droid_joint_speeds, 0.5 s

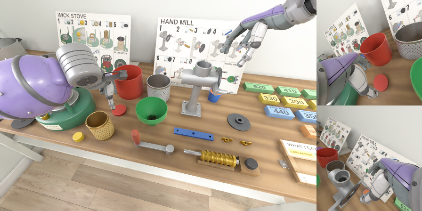R joints 125 61 -75 99 -89 69 -147, 565 -211 1091, -5 28 -96, 98 20 1, 72, tips 15 4 124, 24 90 126, 7 90 125, -10 40 66. L joints 92 52 -62 123 43 -97 76, 514 193 937, 0 0 -100, -96 -29 1, 71, tips 15 -4 124, 24 -90 126, 6 -90 125, -10 -40 66. Torso joints 390. Base. Head 3 47. Camera 179 3 1269, 68 3 -73, 5 -100 0

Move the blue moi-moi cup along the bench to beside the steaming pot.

[-0.47, 0.02, -0.05, -0.31, 0.00, -0.48, -0.29, 0.25, 0.000, 0.000, 0.000, 0.000, 0.000, 0.000, 0.000, 0.000, 0.000, 0.000, 0.000, 0.000, -0.08, -0.05, -0.06, -0.05, -0.11, 0.03, 0.06, 0.26, 0.000, 0.000, 0.000, 0.000, 0.000, 0.000, 0.000, 0.000, 0.000, 0.000, 0.000, 0.000, 0.000, 0.000, 0.000, 0.000, 0.00, 0.00]
